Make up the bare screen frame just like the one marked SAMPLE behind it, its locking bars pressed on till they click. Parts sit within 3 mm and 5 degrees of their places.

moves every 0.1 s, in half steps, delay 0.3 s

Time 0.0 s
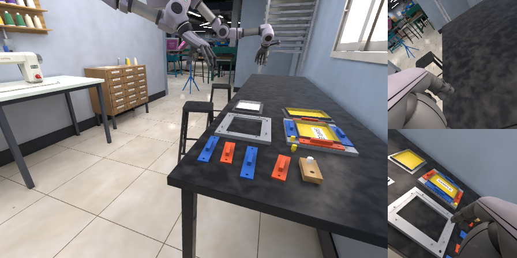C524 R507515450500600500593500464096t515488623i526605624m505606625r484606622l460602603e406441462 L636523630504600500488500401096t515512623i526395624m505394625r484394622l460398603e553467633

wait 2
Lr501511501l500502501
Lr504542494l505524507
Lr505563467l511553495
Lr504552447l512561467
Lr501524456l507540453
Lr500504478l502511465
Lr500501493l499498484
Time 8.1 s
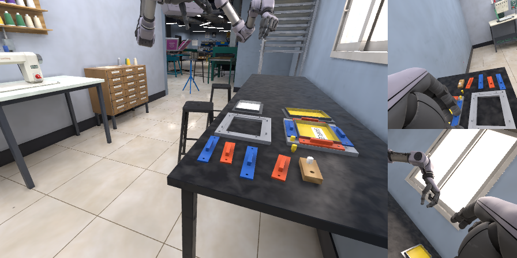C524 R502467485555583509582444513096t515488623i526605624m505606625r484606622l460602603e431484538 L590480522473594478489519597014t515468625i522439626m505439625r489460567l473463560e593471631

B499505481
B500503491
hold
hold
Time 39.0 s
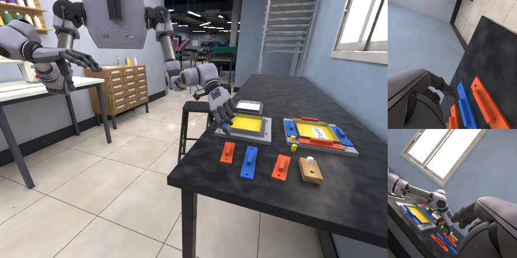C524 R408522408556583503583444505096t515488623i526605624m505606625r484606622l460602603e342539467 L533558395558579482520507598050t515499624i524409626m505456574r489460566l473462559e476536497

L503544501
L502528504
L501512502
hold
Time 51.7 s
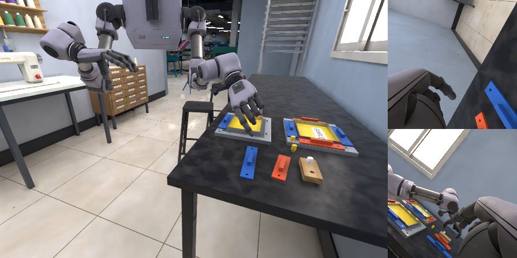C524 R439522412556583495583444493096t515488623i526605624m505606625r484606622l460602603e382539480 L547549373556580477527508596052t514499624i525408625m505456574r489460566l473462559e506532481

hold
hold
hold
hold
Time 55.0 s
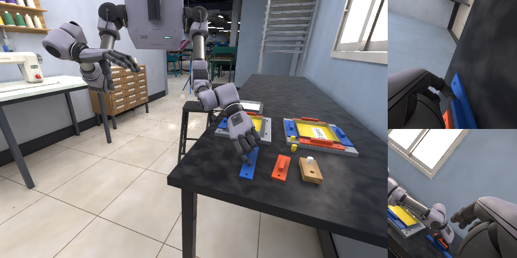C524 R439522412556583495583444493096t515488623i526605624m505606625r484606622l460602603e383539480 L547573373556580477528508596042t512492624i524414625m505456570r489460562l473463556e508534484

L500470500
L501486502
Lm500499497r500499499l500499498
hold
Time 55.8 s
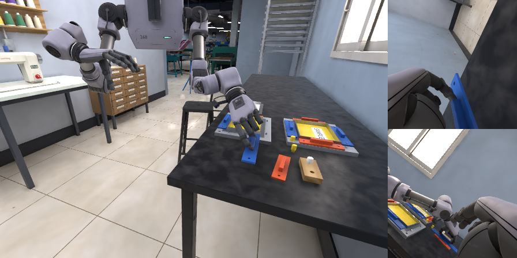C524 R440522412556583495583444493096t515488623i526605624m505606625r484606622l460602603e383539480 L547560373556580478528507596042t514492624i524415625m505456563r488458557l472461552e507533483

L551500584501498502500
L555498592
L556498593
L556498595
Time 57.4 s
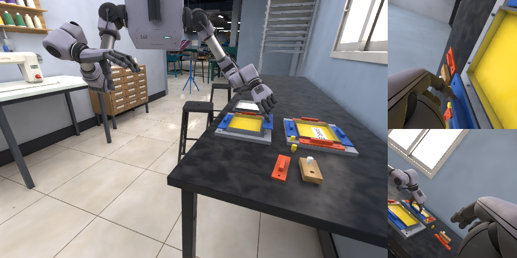C524 R440522412556583495583444493096t515488623i526605624m505606625r484606622l460602603e383539480 L583563435556580478526508596042t514492624i524415625m505455563r488457556l472460551e557529549

hold
L500506500504500498500
L500510500505502498500
L499510498
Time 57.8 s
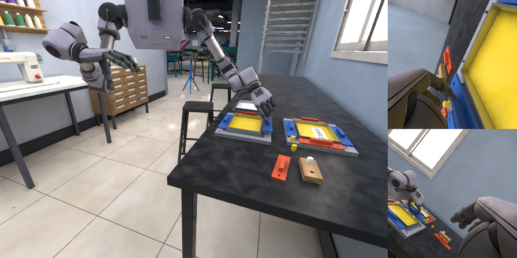C524 R440522412556583495583444493096t515488623i526605624m505606625r484606622l460602603e383539480 L583566435556580478526508596042t515493625i524414625m505455563r488457556l472460551e555530549

L500508500
L500508500
L500508500
L500508500
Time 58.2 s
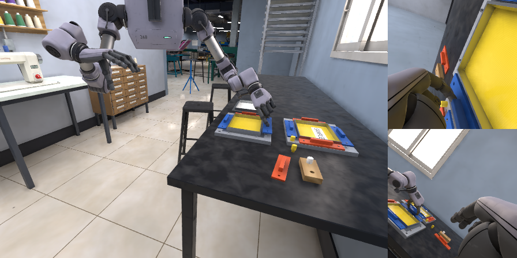C524 R439522412556583495583444493096t515488623i526605624m505606625r484606622l460602603e383539480 L583567435556580480527505596042t515493625i524414625m505455563r488457556l472460551e554531548

L500510500
Lt503469495
hold
hold
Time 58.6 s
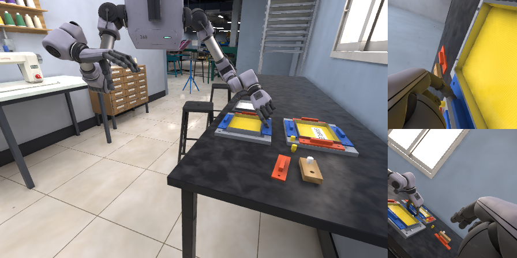C524 R439522412556583495583444493096t515488623i526605624m505606625r484606622l460602603e383539480 L583569435556580480527505596042t515493625i524414625m505455563r488457556l472460551e553532548

L501510502
L499520503
L498526505
L499532507
L497536508t504468496
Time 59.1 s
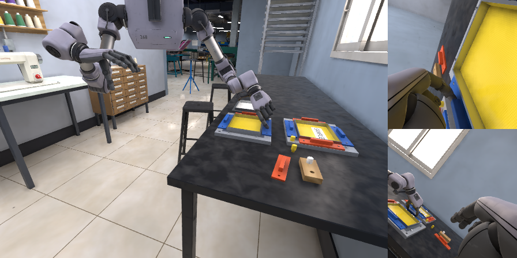C524 R440522412556583495583444493096t515488623i526605624m505606625r484606622l460602603e383539480 L583570435556580479527506596042t515492624i524415625m505455563r488457556l472460551e552532548

L500538509
L500538509
hold
L500538511
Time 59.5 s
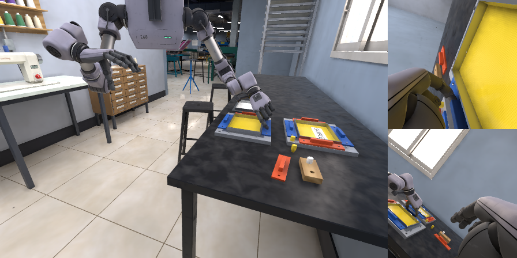C524 R440522412556583495583444493096t515488623i526605624m505606625r484606622l460602603e383538480 L582571435557579478527508596043t512494624i524416625m505455563r488457556l472460551e550534549

hold
L500536511t504475498i499521497
L501522508t501492500i499507500
L502506505t500501500i500500501
L503498503i500499500
L503494501t500501500
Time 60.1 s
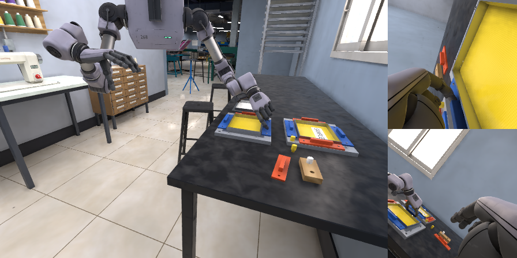C524 R440522412556583495582444493096t515488623i526605624m505606625r484606622l460602603e383539480 L582571435557579477526509596043t511495624i524417625m505455563r488457556l472460551e550534549

L502492499t500501500
L502490499t500503500i500499500
L500480500t501505500i500495500m500501503r500501503l500501502
L501468497t502503500i500494500m500501507r500501505l501502505
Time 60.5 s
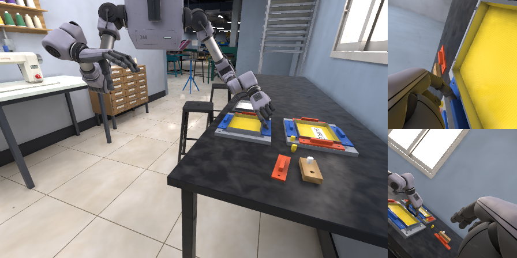C524 R439522412556583495583444493096t515488623i526605624m505606625r484606622l460602603e383539480 L582570435556580479526506596046t511496624i524413625m505455563r488457556l472460551e552533548

L497458479500502500500t503501500i501496500m500501508r500501505l501502507
L492454453500504500500t502498501i500500501m500500506r500501506
L485466423500506500500m500500505r500501505l500500504
L480484403498508501500t501499500r500501504l500500502
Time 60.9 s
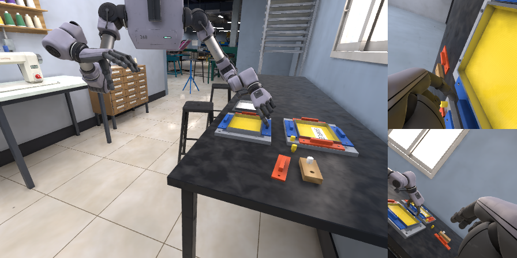C524 R439522412556583495583444493096t515488623i526605624m505606625r484606622l460602603e383539480 L583566435557580480527505596052t512500624i525409625m505456566r488458558l473461553e555531548

L476496394498508501500
L475496393499508498500
L478496394499508498500
L478496394497508499500
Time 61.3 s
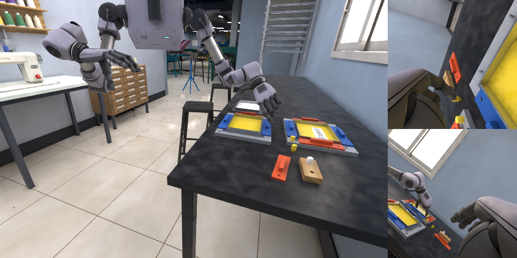C524 R440522412556583495583444493096t515488623i526605624m505606625r484606622l460602603e383539480 L581559424556580478530506595050t514498625i525409626m505457573r489459564l473462558e549536532

L478496394498508501500
L479496395498508501500
L480498397497508499500
L480504397497508499500r500500501
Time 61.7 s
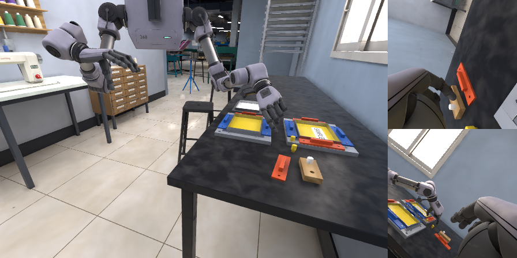C524 R440522412556583495583444493096t515488623i526605624m505606625r484606622l460602603e383539480 L576558398554580473536506593050t515498624i524409626m505457574r489460565l473462559e537539507

L483526409497508499500
L487550427497506499500
L492566462
L497564488
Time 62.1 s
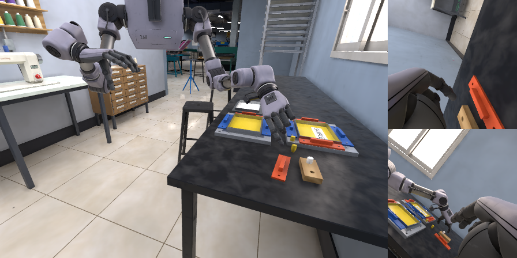C524 R440522412556583495583444493096t515488623i526605624m505606625r484606622l460602603e383539480 L571558375553579470542507591050t515498624i524409626m505457574r489460566l473462559e529531485

L502550504500500500500
L503530503
L503514501
hold
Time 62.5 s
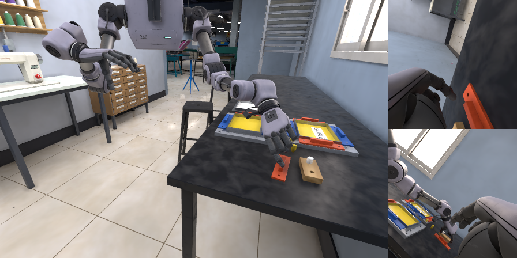C524 R440522412556583495583444493096t515488623i526605624m505606625r484606622l460602603e383539480 L569568365552579468544508589050t515498624i524409626m505457574r489460566l473462559e526524475

hold
L501502502t500497500
L501504502498500501500t500494500i500503499
Lt500494500
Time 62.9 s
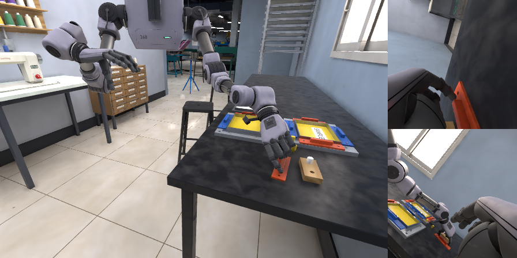C524 R440522412556583495583444493096t515488623i526605624m505606625r484606622l460602603e383539480 L570573365552579467544508589050t515498624i524409626m505457574r489460566l473462559e525524475

Lt500494501i500504500
Lt500498500
Lt501488500i499513500m500500499r500500498l500500499
Lt501477498i498524498m500500497r500500497l500500497
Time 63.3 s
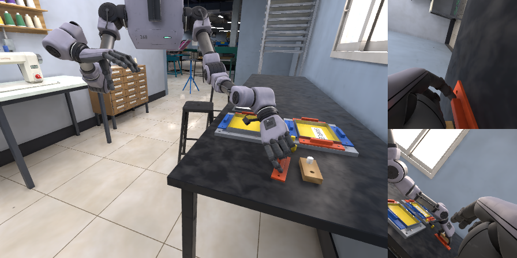C524 R440522412556583495583444493096t515488623i526605624m505606625r484606622l460602603e383539480 L570574366552579467544508589045t515494624i524411625m505457574r489460566l473462559e526524475

L500498500t502469496i498531495
L500482500m500500497r500500497
L500462500m500500497r500500497l500500498
L500448500t506470495m500500497l500500498
L500446500m500500497r500500497l500500498
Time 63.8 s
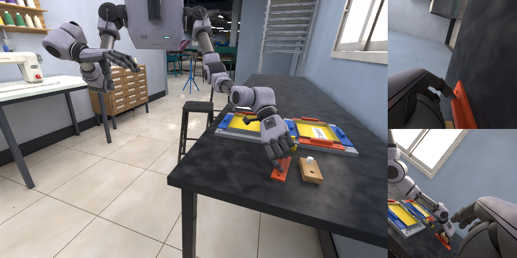C524 R440522412556583495583444493096t515488623i526605624m505606625r484606622l460602603e383539480 L570574365552579467544508589041t513492624i524414626m505457571r489460564l473462556e526524475

L502456499m500500497l500499498
L502468499
L502482499t504470496m500500497r500499497l500499498
hold
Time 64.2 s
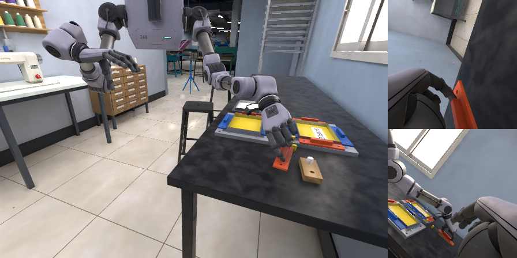C524 R440522412556583495583444493096t515488623i526605624m505606625r484606622l460602603e383539480 L569563366552579467544509589041t514492624i524414626m505457567r489460560l473462554e526525476

hold
Lm500499498r500499499l500499499
L499500503
L496498511500508500500
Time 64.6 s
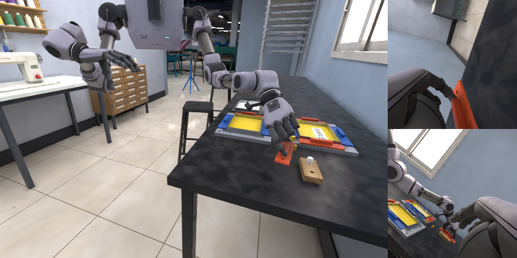C524 R440522412556583495583444493096t515488623i526605624m505606625r484606622l460602603e383539480 L570560366552579467544508589041t513492624i524414626m505456565r488459557l473461552e527525476

L493498523500516500500
L492500535501526502500
L488500545501532502500
L487498548500536500500t506470495r500499499l500499499
L487500548500536500500
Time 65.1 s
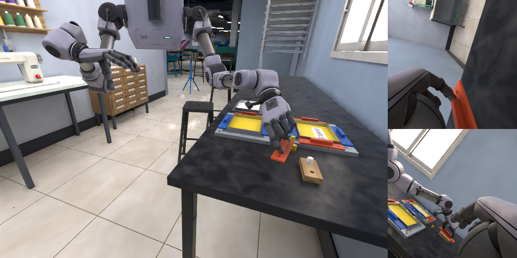C524 R440522412556583495583444493096t515488623i526605624m505606625r484606622l460602603e383539480 L568560369549579463551508586042t513492624i524414626m505455563r488458556l472460551e528527479

L485500549501538502500
L487500548501538502500
L487498548501538502500
L486498546501536502500
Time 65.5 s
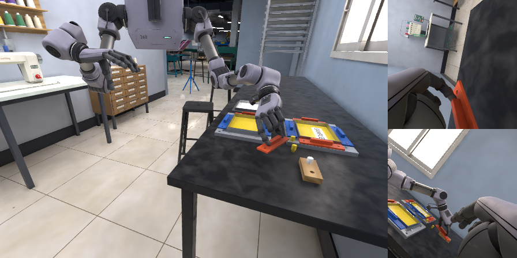C524 R439522412556583495583444493096t515488623i526605624m505606625r484606622l460602603e383539480 L565560378538579452571508570042t515492624i524414626m505455563r488457555l472459550e535531490

L486500546501536502500
L488500545501536502500
L488500547501536502500
L487498548501538502500
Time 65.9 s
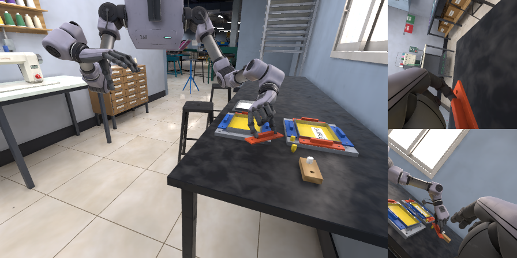C524 R440522412556583495583444493096t515488623i526605624m505606625r484606622l460602603e383539480 L561559388524579444587508548042t515492624i524414626m505455563r488457555l472459550e545532499

L487500548501538502500
L488498545501536502500
L487498543501536502500
L488500545503538501500
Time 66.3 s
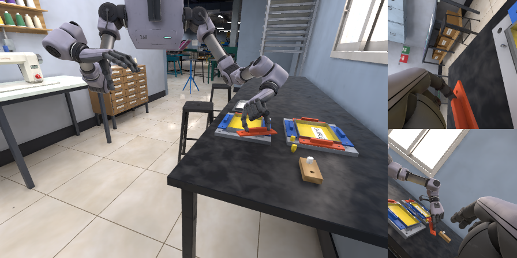C524 R440522412556583495583444493096t515488623i526605624m505606625r484606622l460602603e383539480 L558559396510579440596508527042t515492624i524414626m505455563r488457555l472459550e553529506

L488502545503536501500
L489504543501534502500
L489516538501532502500
L491524533501526502500
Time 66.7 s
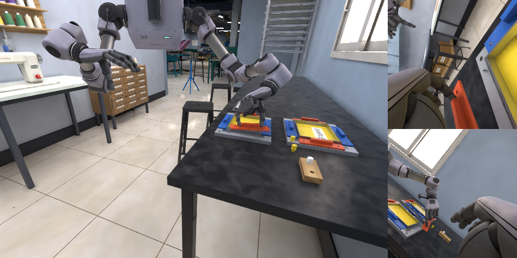C524 R440522412556583495583444493096t515488623i526605624m505606625r484606622l460602603e383539480 L554559407492580440600508497042t515492624i524414626m505455563r488457555l472459550e558526509

L493528519500516500500
L497528508502508499500
L500518500
hold
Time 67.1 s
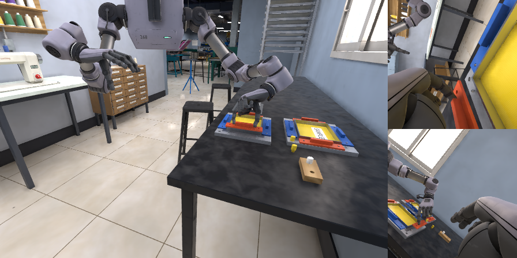C524 R440522412556583495583444493096t515488623i526605624m505606625r484606622l460602603e383539480 L551563415479579443597509477042t515492624i524414626m505455563r488457555l472459550e560525510

hold
L501500502
Lt503470495
L500506500497500499500
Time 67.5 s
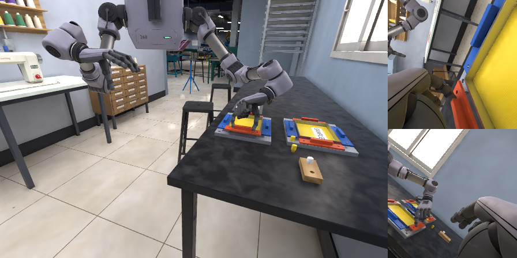C524 R440522412556583495583444493096t515488623i526605624m505606625r484606622l460602603e383539480 L551566415478580444596509475042t515492624i524414626m505455563r488457555l472459550e558526508

L500510500497502497500
L498512501
L500508500
L500508500
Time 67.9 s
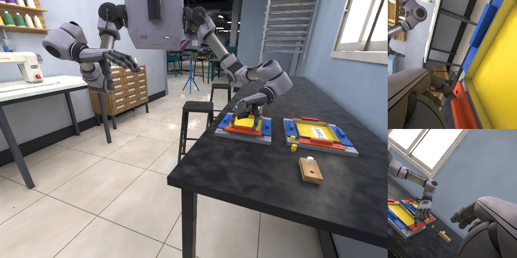C524 R440522412556583495583444493096t515488623i526605624m505606625r484606622l460602603e383539480 L551567415478579443596508474042t514492624i524414626m505455563r488457555l472459550e558526509

L500508500
L500510500
L500510500
hold
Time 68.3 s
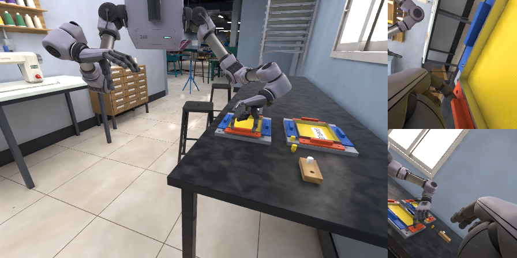C524 R440522412556583495583444493096t515488623i526605624m505606625r484606622l460602603e383539480 L551569415478579443596508474042t514492624i524414626m505455563r488457555l472459550e557527509

hold
L501510502
L503520503t506470496
L503526503
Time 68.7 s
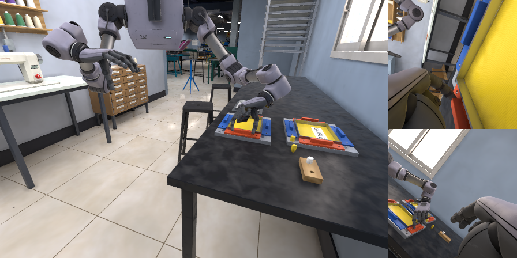C524 R440522412556583495583444493096t515488623i526605624m505606625r484606622l460602603e383539480 L551570415478579443596508474042t513492624i524414626m505455563r488457555l472459550e557527508

L504532505t504471496
L502536505
L502540505
hold
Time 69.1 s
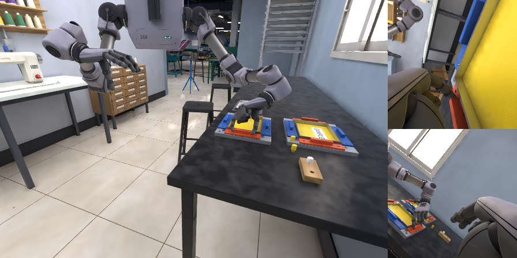C524 R440522412556583495583444493096t515488623i526605624m505606625r484606622l460602603e383538480 L551571415478579442596508474041t513490624i524412625m505455563r488457555l472459550e557527508

hold
hold
L496522506t503488499i499517500
L493506503t501500500i500501500
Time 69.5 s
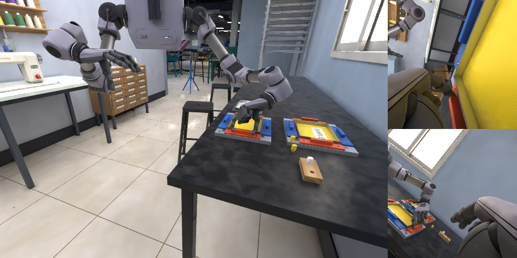C524 R440522411556583495583444493096t515488623i526605624m505606625r484606622l460602603e383539480 L552571415476578442596510474039t511487624i524410625m505455563r488457555l472459550e557527508

L493498503t500501500i500499500
L492492501
L496490500t500498500i500498500
L497490499t500498500i500498500
L499482498t500502500i500495500m500500501r500500501
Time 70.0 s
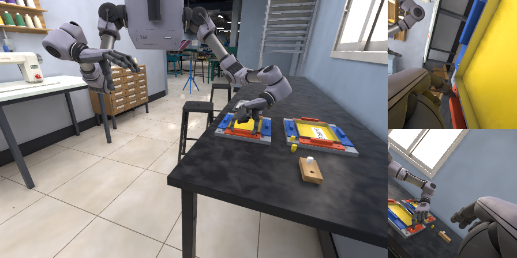C524 R440522412556583495583444493096t515488623i526605624m505606625r484606622l460602603e383539480 L552571415478579443596509475042t511490624i524410625m505455563r488457555l472459550e557527508

L502470499500498500500t502507500i500498500m500501505r500502505l500501504
L514456492498490501500t504508501i500501501m500501506r500501505l501503505
L527452483498482501500t504505501i500504501m500500506r500501505l500501505
L540464473497472503500m500500506r500501505l500501504
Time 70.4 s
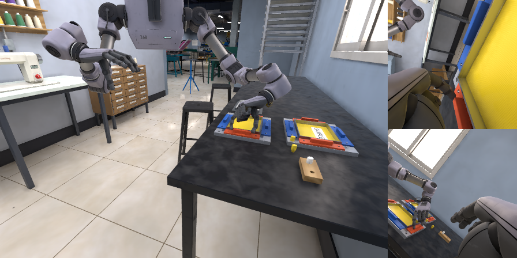C524 R440522412556583495583444493096t515488623i526605624m505606625r484606622l460602603e383539480 L551568415478579443596508474045t511491624i525407625m505455563r488457555l472459550e557527509

L548480465497464503500t501500500m500500505r500501505l500501504
L552492463497460503500m500500504r500501504
L553494463495460504500r500501502
L553496463495460504500l500500501
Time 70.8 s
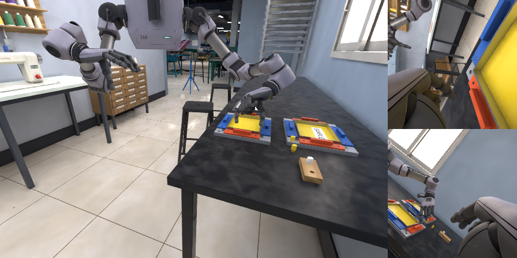C524 R440522412556583495583444493096t515488623i526605624m505606625r484606622l460602603e383539480 L556560412485578440599509486051t515498625i525408626m505456570r488459562l473461556e562524510

L554496464495460502500
L553496463495460502500
L553496463496462502500
L553496461497460503500
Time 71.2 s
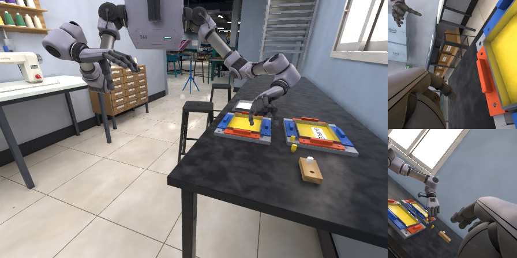C524 R439522412556583495583444493096t515488623i526605624m505606625r484606622l460602603e383539480 L566558405498577436599511511050t515498624i525409626m505456574r489460566l473463559e564522511

L551498462495460504500
L546504466496464502500
L540512471496470502500
L526520480498480501500
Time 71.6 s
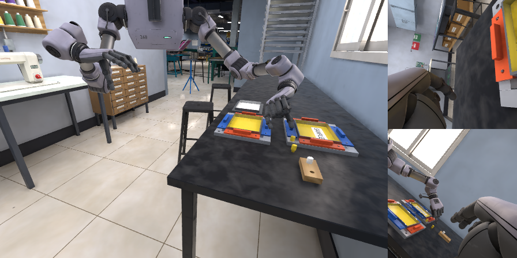C524 R440522412556583495583444493096t515488623i526605624m505606625r484606622l460602603e383539480 L580557396517576437590515541050t515498624i525409626m505456574r489460566l473462559e563522508

L515528489500488500500
L506520495
L502510499
hold
